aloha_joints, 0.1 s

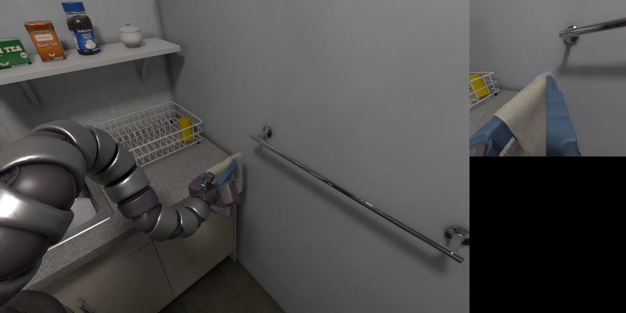R joints -2 22 -32 33 -143 33 34, 704 190 1043, 92 40 1, 40 -92 3, 2. Torso joints 283. Camera 280 -316 1594, 52 60 -61, 76 -65 0
[-0.027, 0.377, -0.559, 0.569, -2.493, 0.577, 0.586, 0.01, 0.283]

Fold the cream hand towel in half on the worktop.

[-0.074, 0.376, -0.528, 0.559, -2.539, 0.557, 0.480, 0.00, 0.282]
